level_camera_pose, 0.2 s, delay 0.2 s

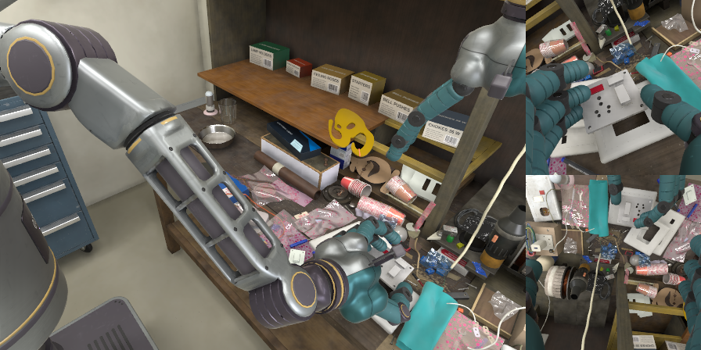R 359 336 480, 0 100 0, -78 0 63, 202, tips 0 -119 232, 37 116 235, 0 116 235, -37 116 235. L 278 601 467, 71 47 53, 36 40 -84, 71, tips 0 54 232, 37 -45 234, 0 -45 234, -37 -59 235. Camera 1522, 0 61 80, 100 -1 0
R590584370500600500422500563202t500500500i500500500m500500500r500500500 L570650367571547553536540416071t500500500i500500500m500500500r500500500

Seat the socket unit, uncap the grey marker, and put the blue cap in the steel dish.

R590595370 L570662367571547553536540416056t500490499i500499500m500499500r500516498
